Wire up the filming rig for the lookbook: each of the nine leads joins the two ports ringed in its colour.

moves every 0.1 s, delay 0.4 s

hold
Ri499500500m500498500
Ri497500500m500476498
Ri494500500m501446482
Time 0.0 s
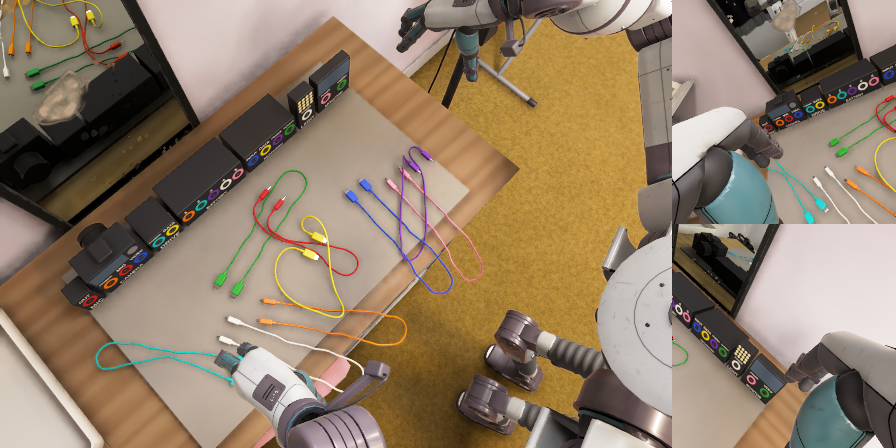C572 R548689392500600500414500551119t521486652i530630654m506630655e662692419 L478693248500600500586499450119t521514652i530370654m506370654e509696136

Ri493500499m502433454
Rm502450448
Rm502478462
hold
Rm501498492
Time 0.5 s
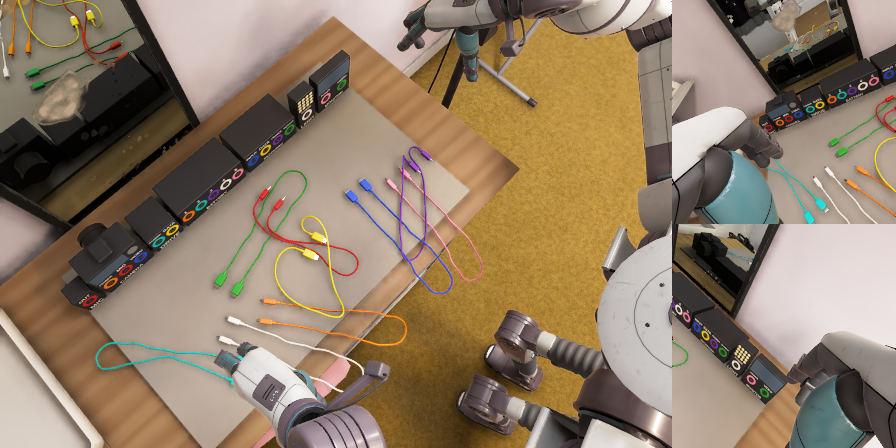C572 R548689392500600500414500551096t521486652i524628653m507577636e662692419 L478693248500600500586499450119t521514652i530370654m506370654e509696136

Rm500500494
Lt508495502i500496499m500499500
Rm500500498 Lt545468501i502482492m500489498
Lt572431484i504470484m500472494
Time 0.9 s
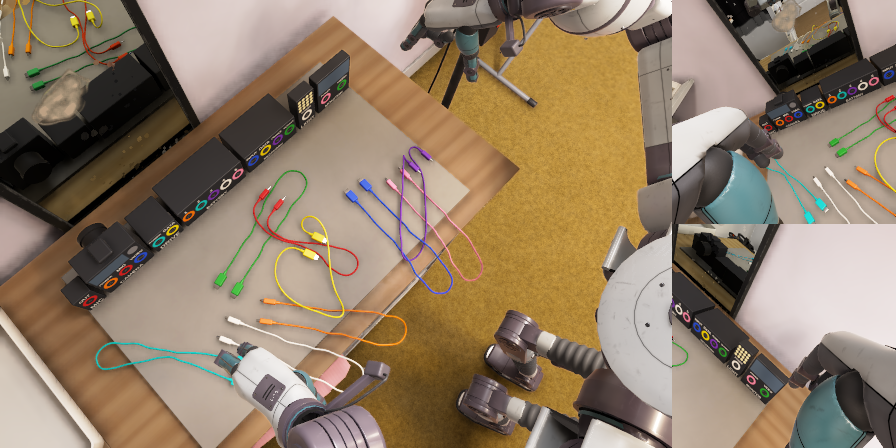C572 R548689392500600500414500551083t521486652i522625654m509554597e662692419 L478693248500600500586499450119t521514652i530370654m506370654e509696136

Lt564400459i506463475m500458485
Lt516392442i506469474m501455475
Lt481420453m501469478
Lt477460476i502494493m500488490
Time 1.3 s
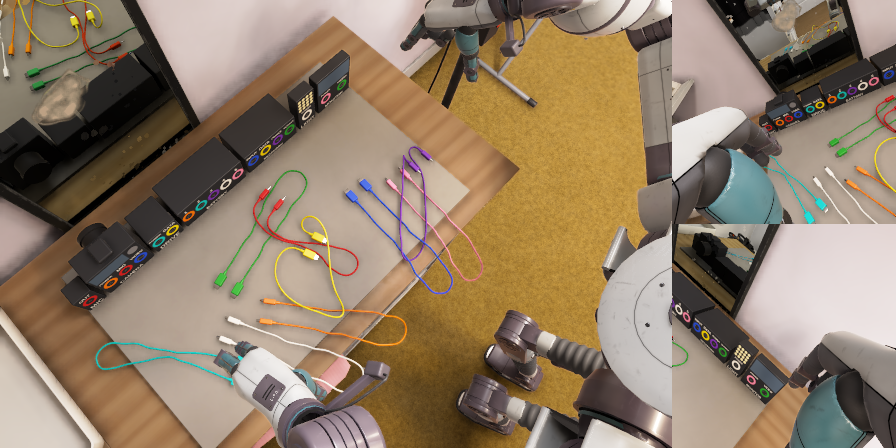C572 R548689392500600500414500551083t521486652i522625654m509554593e662692419 L478693248501600500586499450109t565486653i532355647m506358653e509696136

Lt485488495i500508506m500502501
Lt501509510i497559523m500535522
Lt495522521i494606496m500602517
Lt483534527i494604450m501628467
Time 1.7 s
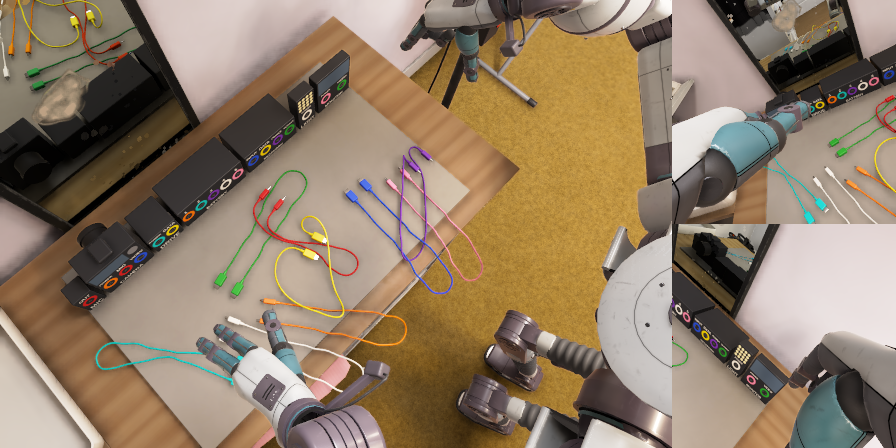C572 R548689392500600500414500551083t521486652i522625654m509554593e662692419 L478693248501600500586499450036t581377594i537328626m506313629e509696136

Lt470533522i496560433m501596433
Lt474522513i499515456m501538439
Lt485512505
Lt495506500i500500494m500500492
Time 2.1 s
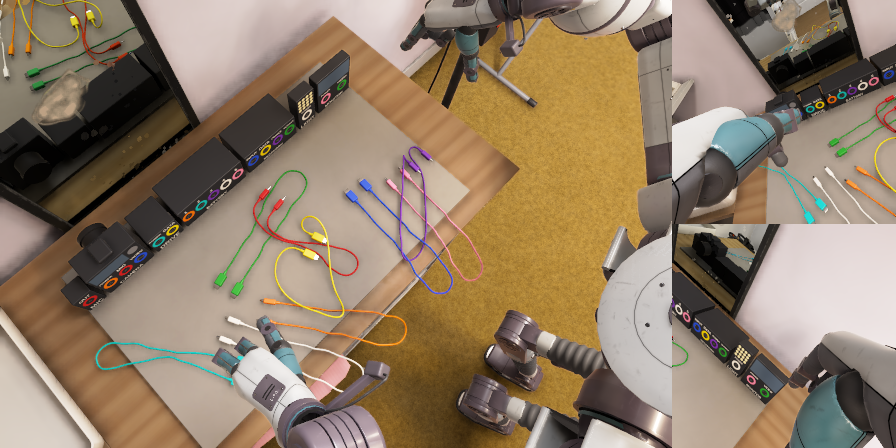C572 R548689392500600500414500551083t521486652i522625654m509554593e662692419 L478694248501600500586499450000t573395614i531434628m506413647e509696136

Lt499501498i500500497m500499493
R500498500 L500498500t499502500
R501494500e496501500 L501494500t499501501i500500498e496501503
R501488499e493499501 L501488500e495499506
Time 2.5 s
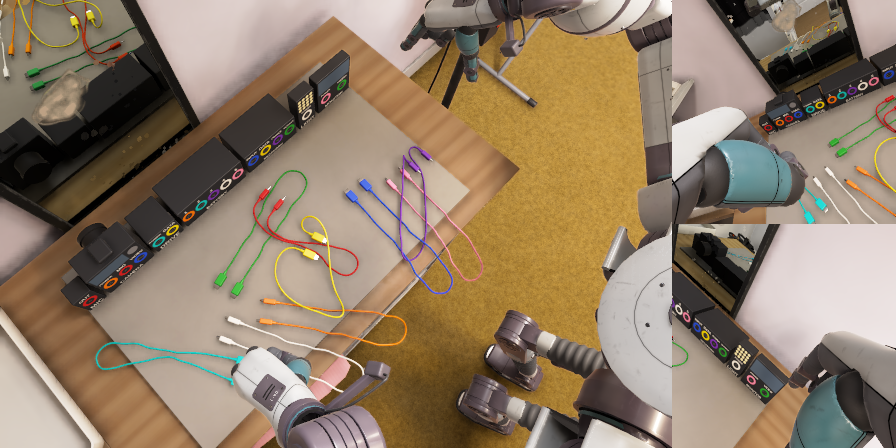C572 R548689392500600500414500551083t521486652i522625654m509554593e662692419 L478693248500600500586499450000t548417626i530449583m507451586e509696136

R500483499e493493500 L500483500e495495506
R500479500e492490500 L500479500t498500500i500499498e494493508
R501479500e493490499 L501479499e495494509
R500479500e495488499 L500479500e496490507
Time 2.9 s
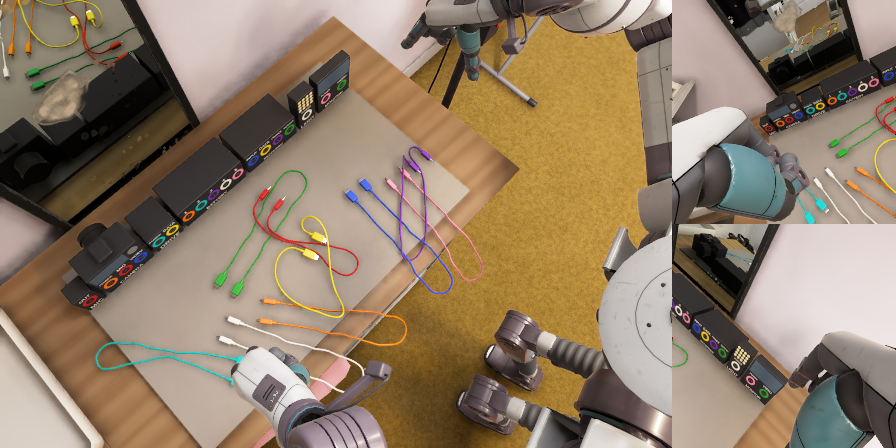C572 R548687392500600500414500551083t521486652i522625654m509554593e661692419 L478691248500600500586500450000t549420626i530448582m507450580e508696137

R500482500e497487499 L500482500e498488505
R500482500e498486499 L500483500500500501500t498500499e499488504
R500480500e498485499 L500481500e499487504
R500478500e497483498 L500478500e499484505
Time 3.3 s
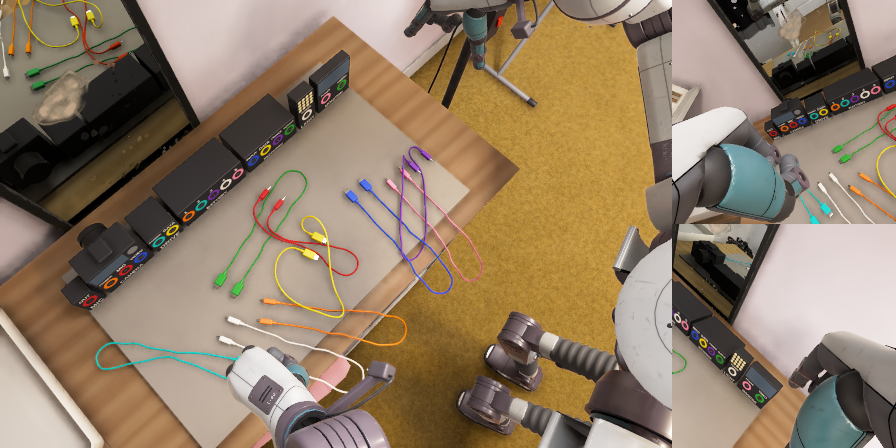C572 R548677392500600500414500550083t521486652i522625654m509554593e658687419 L478681248500600500586500450000t549421627i530447581m507450580e506692141

R500477500501500501500e498482498 L500477500e499483504
R500478500e499481498 L500478500t499499500e499483505
R500478500500500500500e499480498 L500478500e499483504
R500478500e498480498 L500477500e499483504
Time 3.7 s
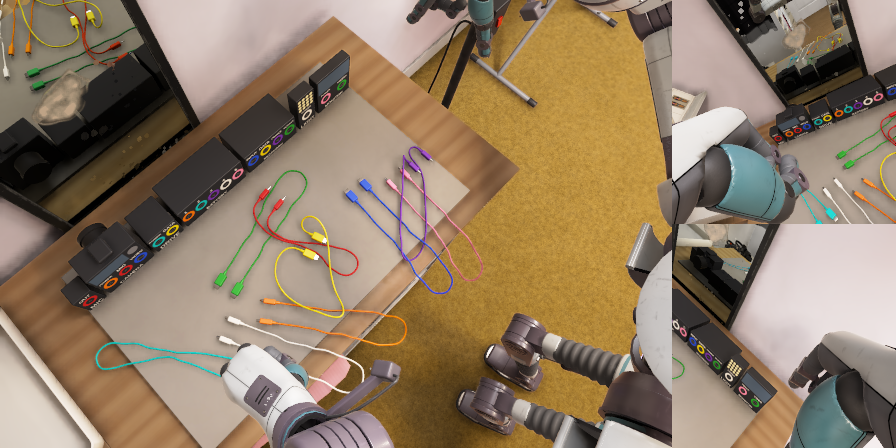C572 R549668392500600500414500551083t521486652i522625654m509554593e656680418 L478673248500600500586500450000t548421626i530447580m507450580e506686142

R500477500e499480498 L500478500e499483504
R500478500e499481498 L500478500e499483504
R500482500e499484498 L501482500e500485503
R500480500e500482498 L500480500e500484503
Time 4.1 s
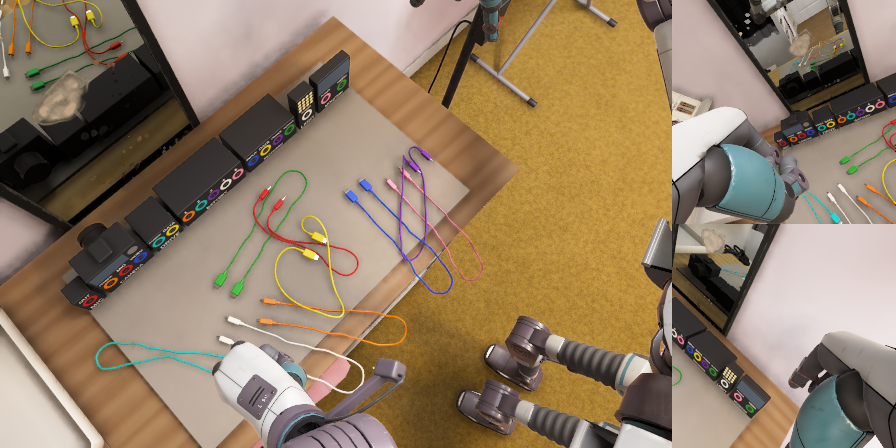C572 R549659392499600500414500550083t521486652i522625654m509554593e656672417 L478663248500600500586500450000t548422626i530447580m507450580e505678144

R500478499e500480498 L500478500e500482504
R500478499e500480498 L500478500e500482504
R500481500e501482498 L500481500e501484503
R500480501e502481497 L500480500e501484503
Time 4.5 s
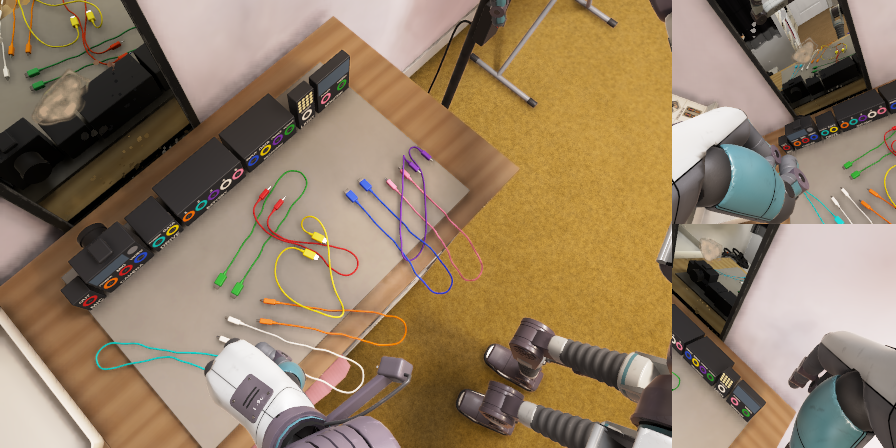C572 R549649392499600500414499551083t521486652i522625654m509554593e655664416 L478654248500600500586500450000t548422626i530447580m507450580e505671146

R500480501e503479497 L500480501e502483503
R500485500e505480497 L500485501e504484500
R499492500e504486497 L499491501500500499500e503489500
Le501498502
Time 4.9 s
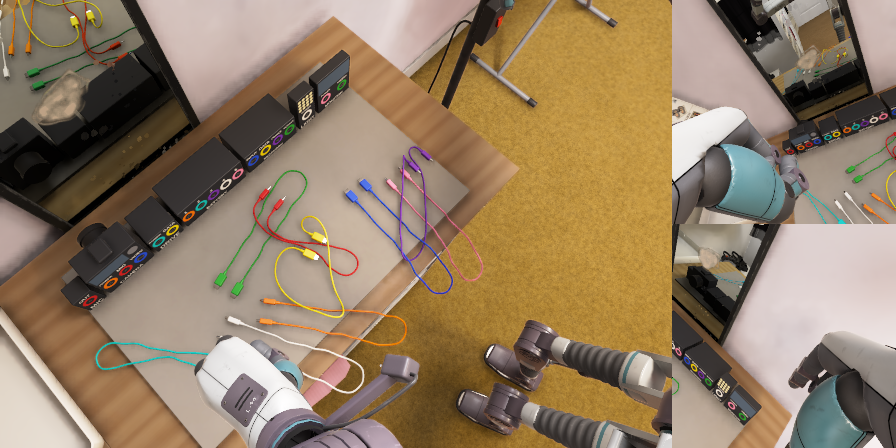C572 R549640392499600500414500550083t521486652i522625654m509554593e655655415 L478644248500600500586500450000t548422626i530447580m507450580e505664147

R498501501 L498501501
hold
R500499501500500499500 L500499500
hold
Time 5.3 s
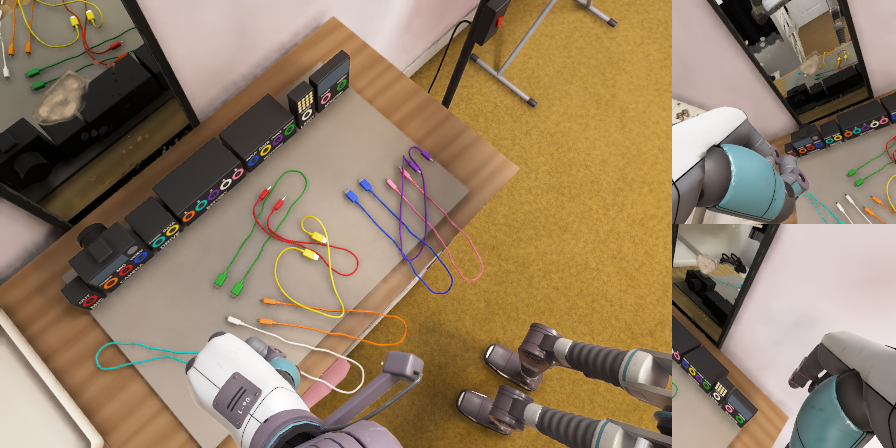C572 R548636392500600500414500551083t521486652i522625654m509554593e657649414 L478640248501600500586500450000t548422626i530447580m507450580e506659148

R501498499
Rt500503501i499497501 L500501501
Rt500506501i499493500 L500507504502501499500e504501492
Rt500509501i500490500 L500516507505502499500
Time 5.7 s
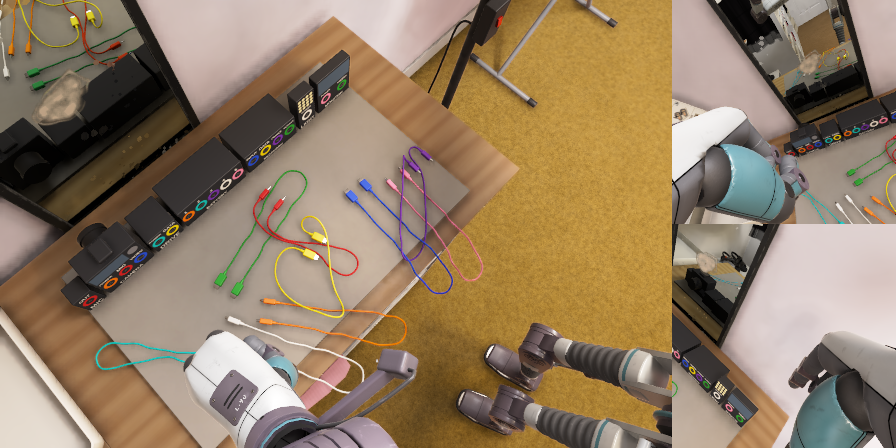C572 R548637392501600500414501551083t521486652i522625654m509554593e657649414 L478641248501600500586499450000t548422626i530447580m507450580e506660148

Rt500510501i500490500 L501525510509503498500
Rt500511500i500491500 L501535514512504498500
Rt500511500i500490500 L501545518514505497500
Rt500511500i500490500 L502552520515506497500
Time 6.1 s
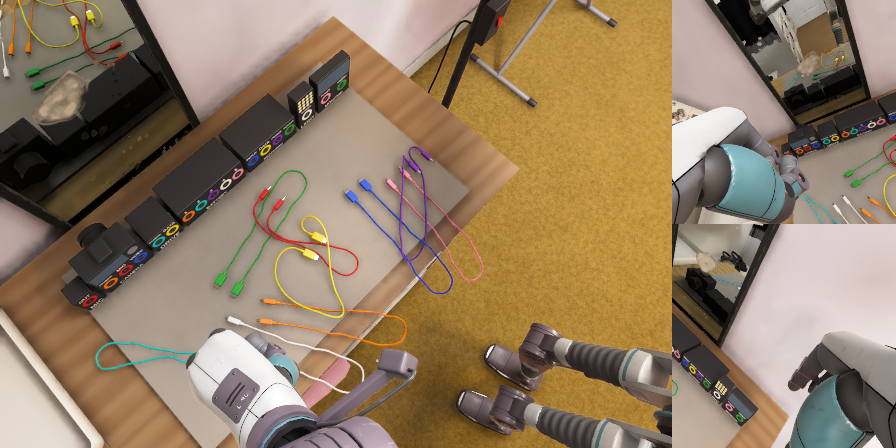C572 R548637392500600500414500550073t522492653i521617655m509554593e657649414 L478644250501600503586500448000t548422626i530447580m507450580e508661146

Rt500510500i500490500 L502556521515506497500
Rt500511500i500490500 L502557520515505497500e526517470
Rt500510500i500489500 L503558519514505497500
Rt500510500i501489500 L503558518513505497500
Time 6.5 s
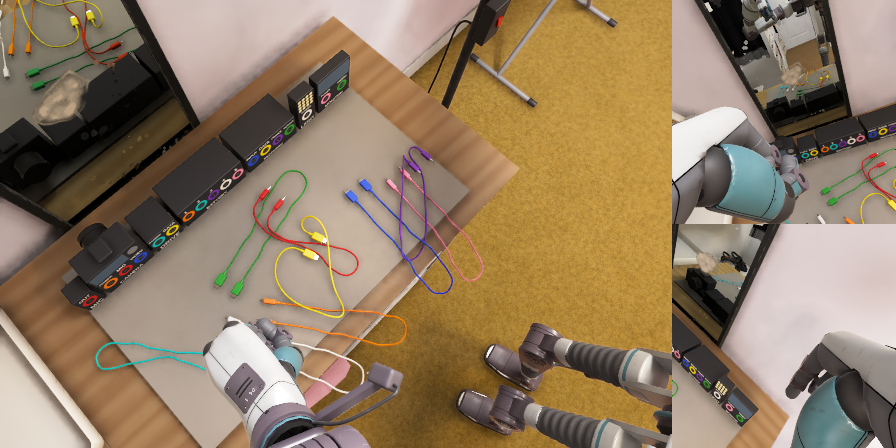C572 R548636392500600500414500550054t522506653i522605655m509554593e657649414 L479662258506598521582507443000t548422626i530447580m507450580e515672136

Rt500510500i501489500 L504559518513504498500
Rt500510500i501494500 L504560516511503498500
Rt500510500i501494500 L504560515510503498500
Rt500500499 L504560515509503499500
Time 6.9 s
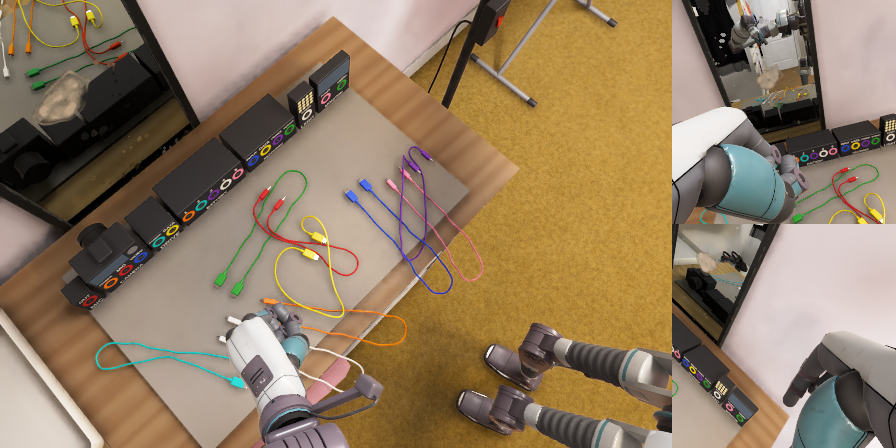C572 R548636392500600500414500550035t522518653i522592655m509554593e657649414 L481687268513591538578515439000t548421626i530447580m507450580e524679126

Rt501510498i502485497m500500498 L505561514507502499500e509523501
Rt500501500i500499500m499500500e499502500 L505560512506502499500
Rt499503500i499502500m500500501 L506558511505502499500
Rt499500500i499503500m500500501 L505555509503501499500
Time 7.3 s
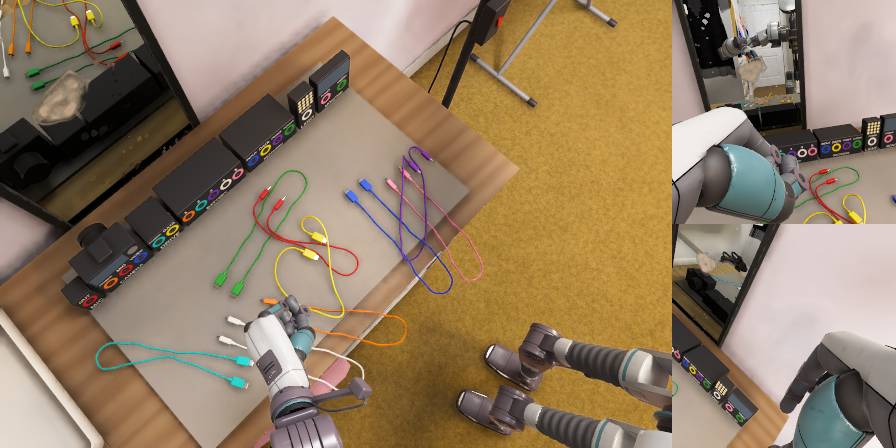C572 R548636392500600500414500550020t522528653i523584655m509554593e656649414 L483712275518585550575521437000t548422626i530447580m507450580e530689123

Rt501513498i502488497m500500497 L504544508503500500500
Rt500501500i500502500m500501500 L503533505502500500500
Rt500505500i500498500m500500499 L503523503
Rt499495501i498509502m500500502 L502513502
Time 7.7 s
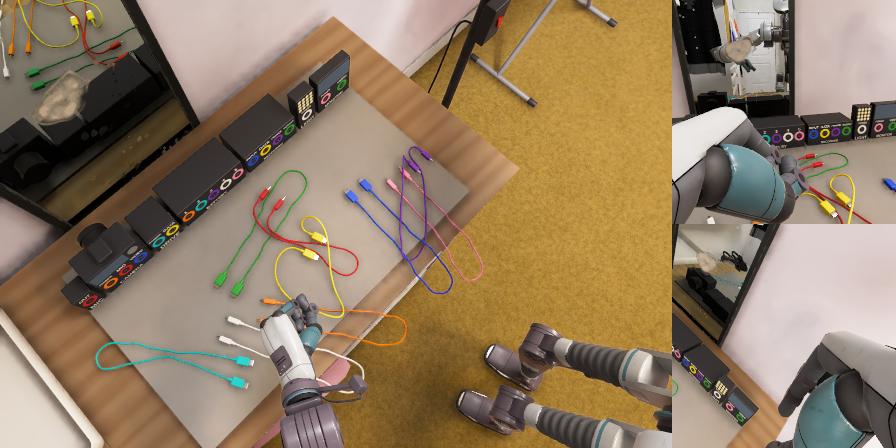C572 R548636392501600500414500550016t521531653i523582654m509554593e656650414 L485737280521581556574524437000t548422626i530447580m507450580e533700126

hold
L499501500500500500500
hold
L500500500
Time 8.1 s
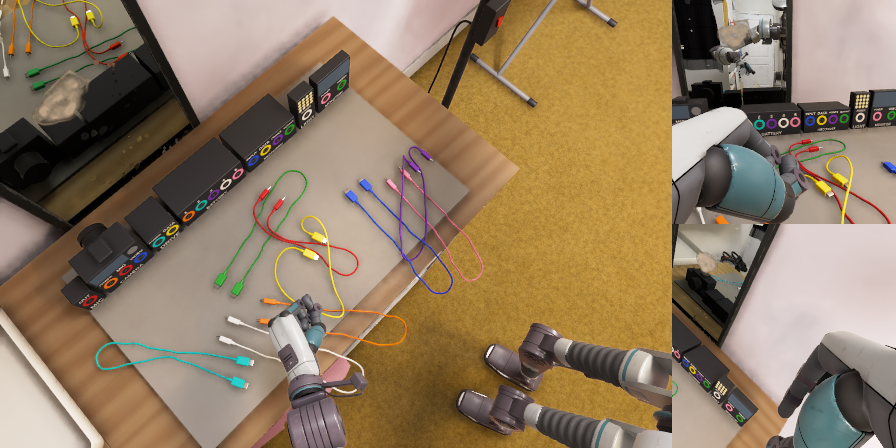C572 R548636392500600500414500550010t522536653i523579654m509554592e656650414 L487748282521579557574526437000t548422626i530447580m507450580e535706127

hold
Le506511502
Le511522504
Le514526505
Le514527506
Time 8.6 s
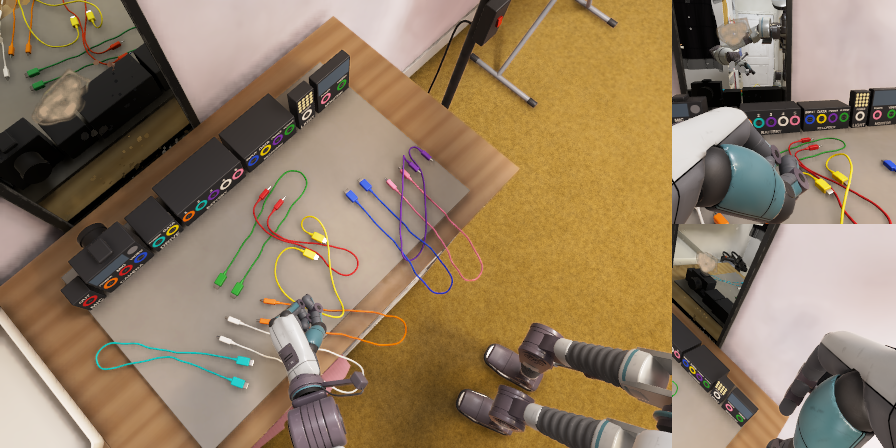C572 R548636392500600500414500550015t521533653i523583655m508554593e656650414 L487748282521579557574526437000t548422626i530447580m507450580e535706127

Le515528508
Le517530510
Le517530512
Le518530514
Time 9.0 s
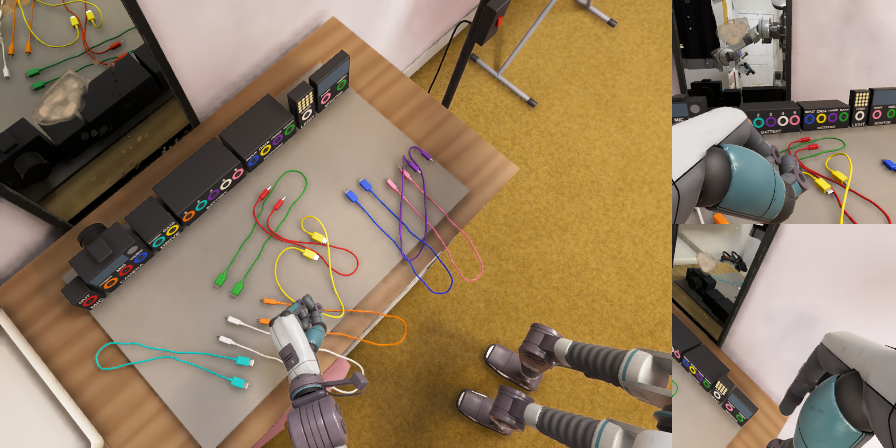C572 R548636392500600500414500550015t521533653i523583655m508554593e656649414 L487748282521579557573526437000t548422626i530447580m507450580e540716129

L500501500e519531516
Le519531518
Le519532520
L500500500e520531523
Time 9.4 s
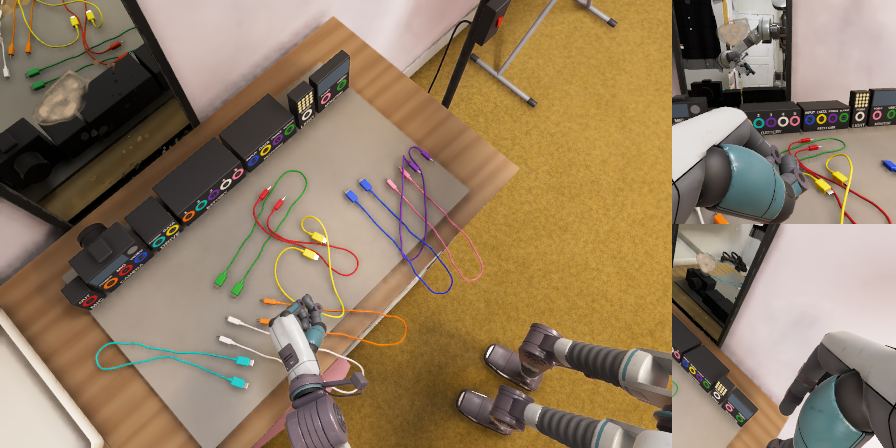C572 R548636392500600500414500550015t521533653i523583655m508554593e656650414 L487748282521579557573526437000t548422626i530447580m507450580e547729134

Le520530525
Le520529527
Le519529529
Le519527531
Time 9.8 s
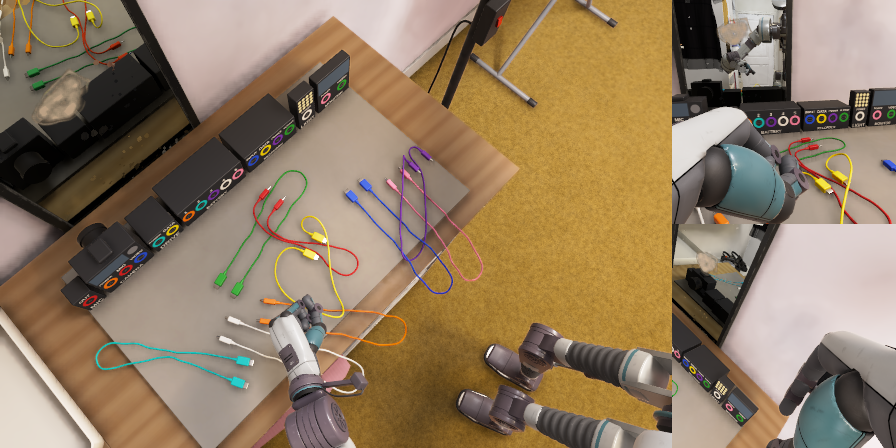C572 R548636392500600500414500550015t521533653i523583655m508554593e656649414 L487748282521579557573526437000t548422626i530447580m507450580e556742143

Le519525533
Le518523535
Le518522537
Le517520539
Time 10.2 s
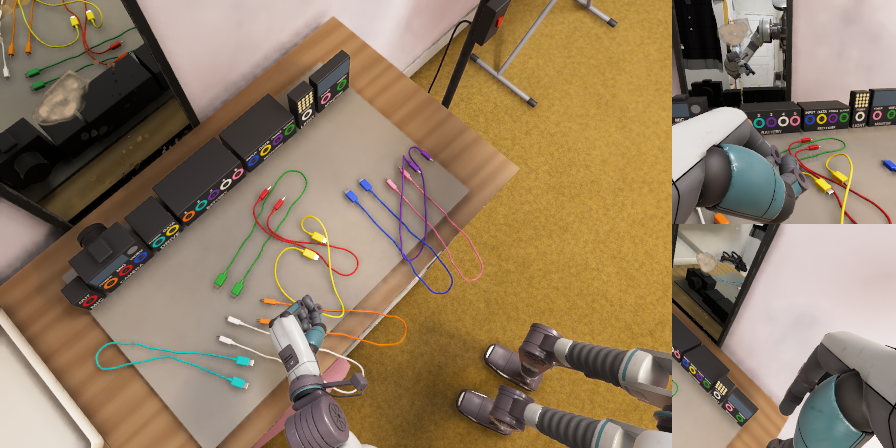C572 R548636392500600500414500551015t521533653i523583655m508554593e656650414 L487748282521579557573526437000t548422626i530447580m507450580e565754155

Le516518540
Le515516541
Le512511533
hold
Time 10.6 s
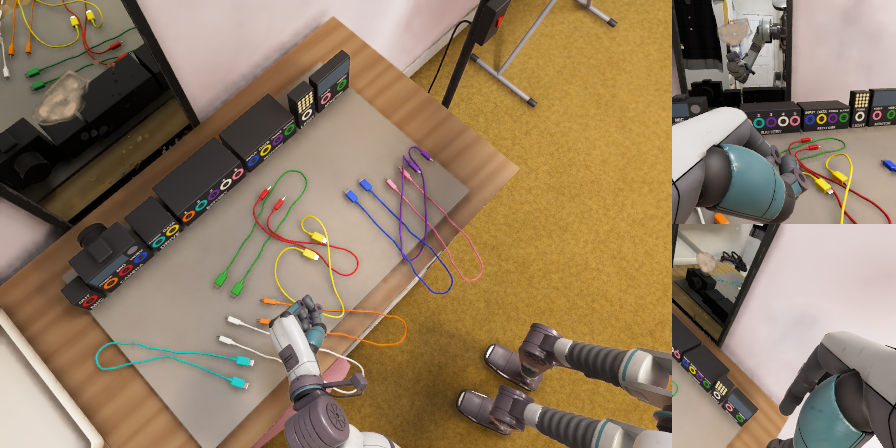C572 R548636392500600500414500551015t521533653i523583655m508554593e656649414 L486748282521579557573526437000t548422626i530447580m507450580e573764171

L500500500
hold
hold
hold
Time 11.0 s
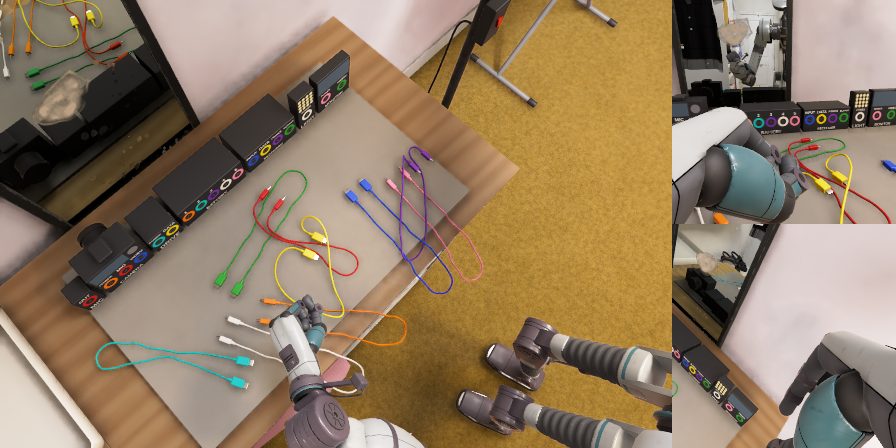C572 R548636392500600500414500550015t521533653i523583655m508554593e656649414 L486748282521579558573526437000t548422626i530447580m507450580e578769184

hold
B501502499
B502506497
B504511495
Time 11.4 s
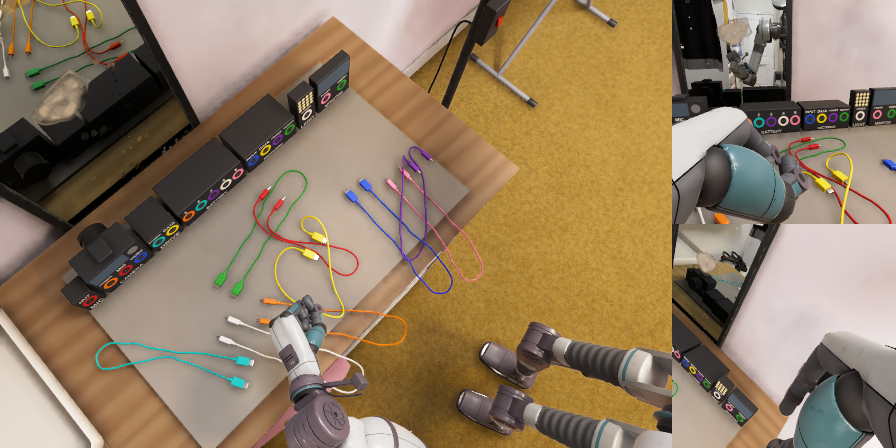C572 R548636392500600500414500550015t521533653i523583655m508554593e656649414 L486748282521579557573526437000t548422626i530447580m507450580e578769184

B505515493
R498500498500500500500 B506518492
B508521490
B509525489
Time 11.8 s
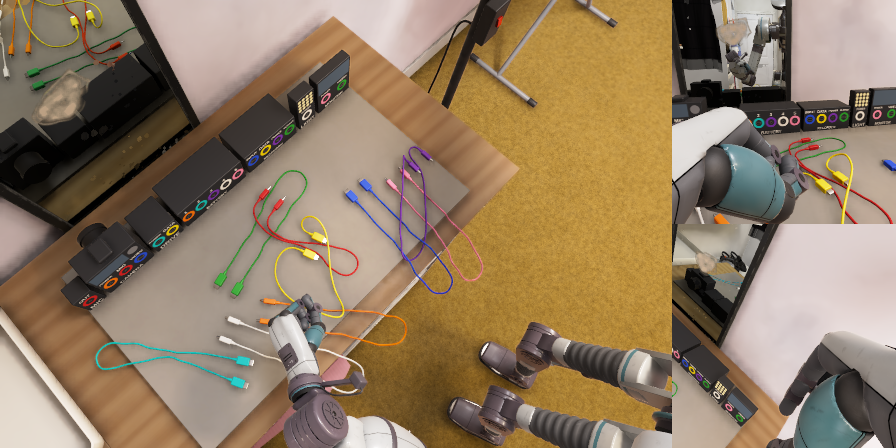C572 R548636392500600500414500551015t521533653i523583655m508554593e656649413 L485748282521580557573526437000t548422626i530447580m507450580e575769183

B510528487
B511530486
B512532485
B513534484
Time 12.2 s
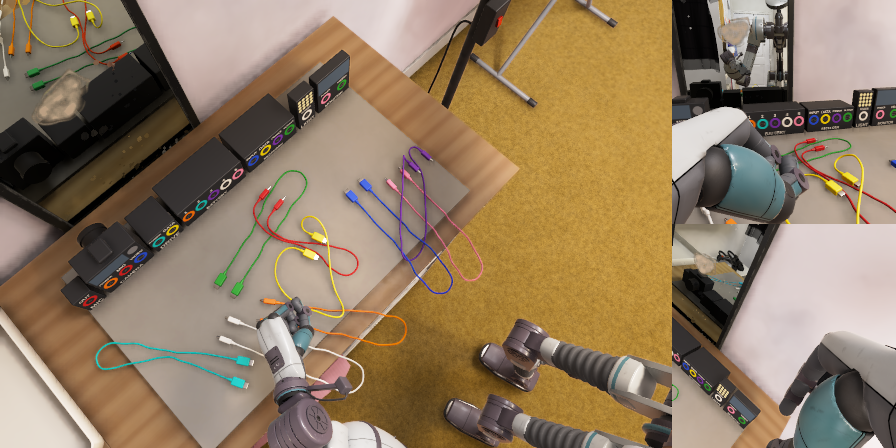C572 R545636388500600500416500554015t521533653i523583655m508554593e653650406 L479748280523580556571526435000t548422626i530447580m507450580e566768179

B513536483
B514537483
B514538483
B514539482
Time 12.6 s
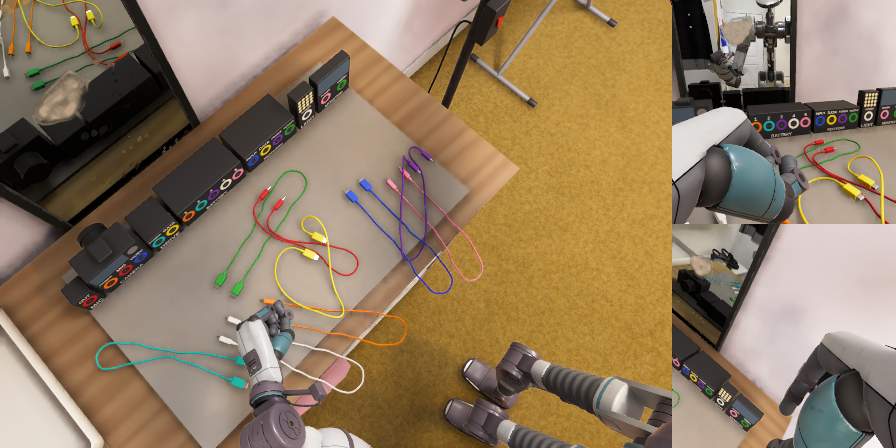C572 R540636383500600500418500557015t521533653i523583655m508554593e649650397 L469748279525579555568526431000t548422626i530447580m507450580e552768174

B514539482
B514538483
B514537483
B513536483
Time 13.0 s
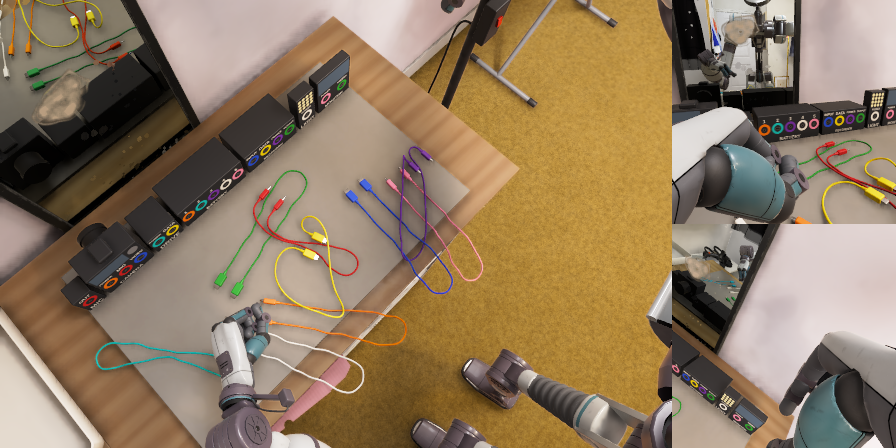C572 R534636378500600500421500562015t521533653i523583655m508554593e644650386 L458748277528579554564526428000t548422626i530447580m507450580e535768168

B512534484
B512532485
B511530486
B510527487
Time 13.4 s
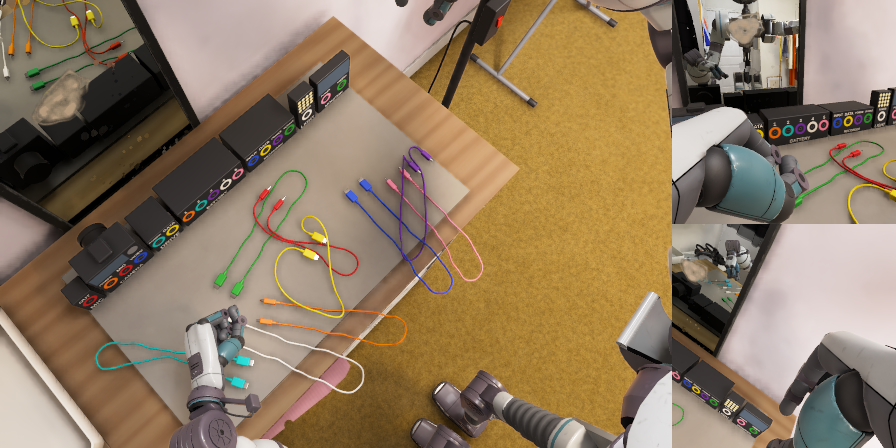C572 R527636373500600500425500566015t521533653i523583655m508554593e638650375 L446748277531579552561526425000t548422626i530447580m507450580e518768163

B509524489
B508521491
B506517492
B504513494
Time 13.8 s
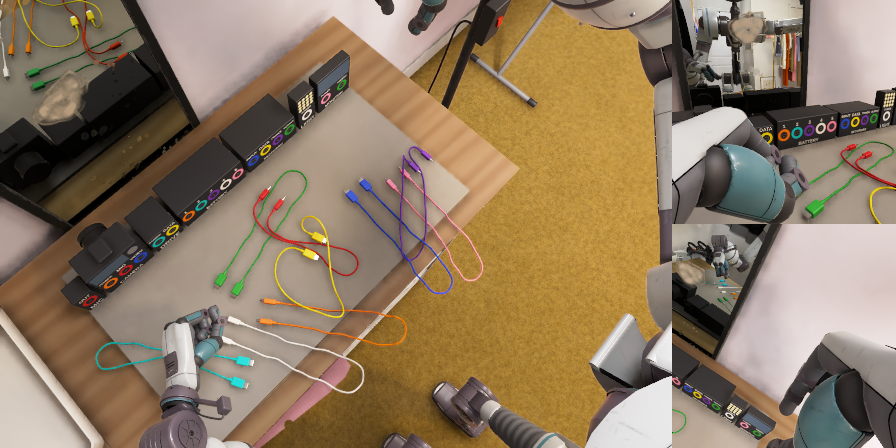C572 R522636370500600500427500569015t521533653i523583655m508554593e633650367 L437748276533579551557526422000t548422626i530447580m507450580e504768160

B503510495
B502506497
hold
hold
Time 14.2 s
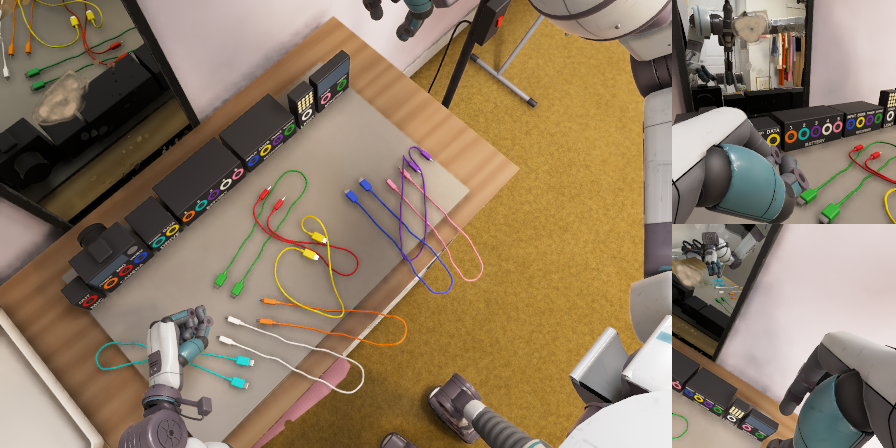C572 R519636368500600500429500571015t521533653i523583655m508554593e629650362 L431748276535579550555526421000t548422626i530447580m507450580e495768159

hold
hold
hold
hold
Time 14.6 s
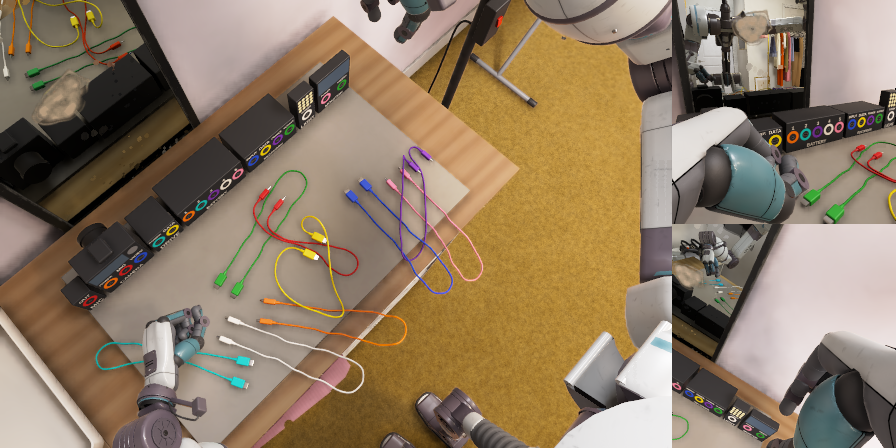C572 R518636367500600500430500571015t521533653i523583655m508554593e629650361 L431748277535579550555526420000t548422626i530447580m507450580e494768159

hold
R498502499499500501500
R495504497498500502500
R492506495496500503500
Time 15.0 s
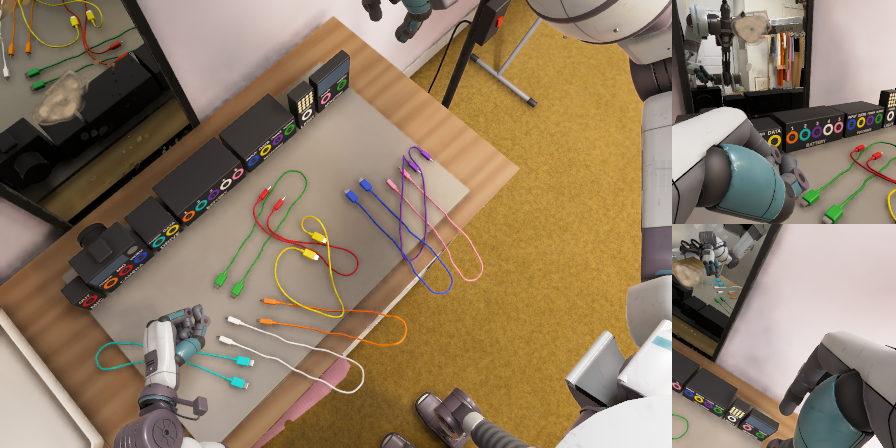C572 R519636367500600500429500571015t521533653i523583655m508554593e629650361 L431748277535579550555526421000t548422626i530447580m507450580e494769159

R488508493495500504500e501504500
R485511491493500505500e502505500
R483513488491500507500e502508500
R480515485489500508500e502510500
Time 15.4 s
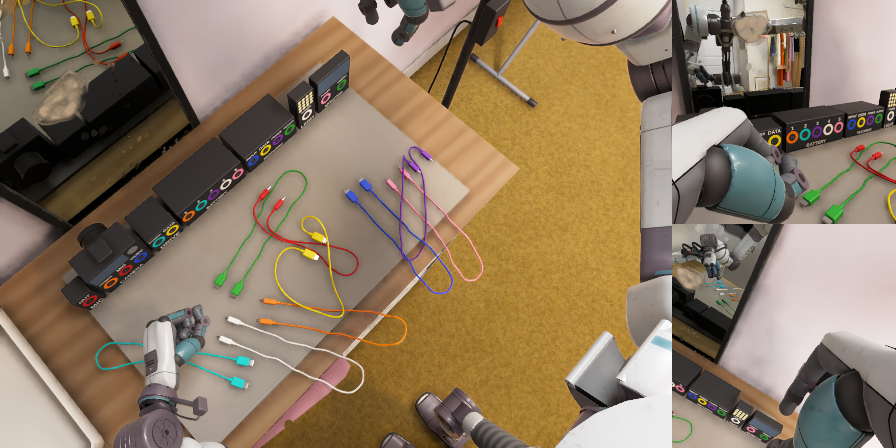C572 R517638366497600497430501571015t521533653i523583655m508554593e628651361 L431748277535579550555526420000t548422626i530447580m507450580e494769159

R478515483487500509500e502511500
R477516480485501510500e502514500
R476517477482502511500e502514499
R475515474479502511500e503514499
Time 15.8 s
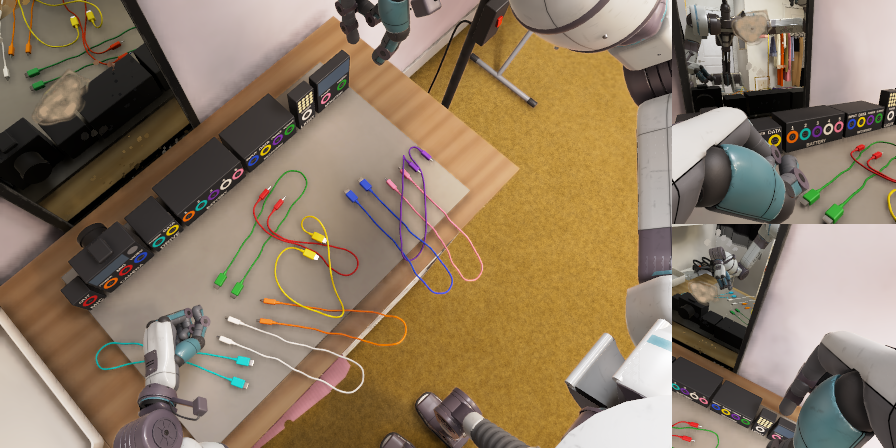C572 R509643360488598484429503571015t521533653i523583655m508554593e629653361 L431748277535579550555526420000t548422626i530447580m507450580e494768159

R475514472477503511500e503515499
R475515471474504511500e503518499
R475511471471504511500e505518498
R477509471469505511500e505519497
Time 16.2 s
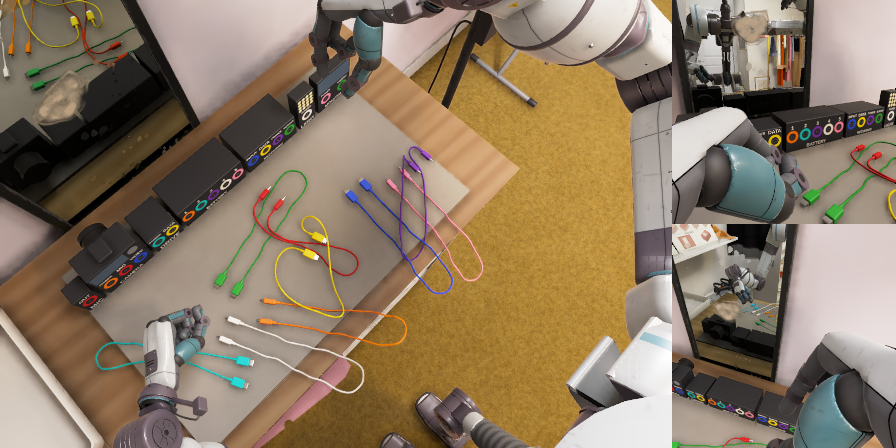C572 R497649350474588461430511571015t521533653i523583655m508554593e629659361 L431748277535579550555526421000t548422626i530447580m507450580e494768159

R479506472466507510500e506520497
R480504475463508509500e506521497
R482502479460508507500e506522496
R483499484458509506500e507521495
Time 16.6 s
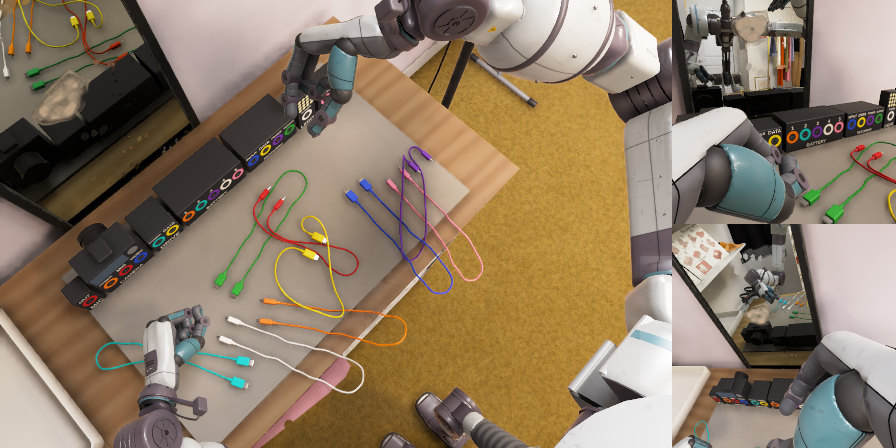C572 R486653336459561432431528567015t521533653i523583655m508554593e630666361 L431748277535579550555526421000t548422626i530447580m507450580e494768159

R485500491456510505500e508522494
R487501497454511504500e509523494
R489502504452511503500e509523493
R490503510452511502500e508521493
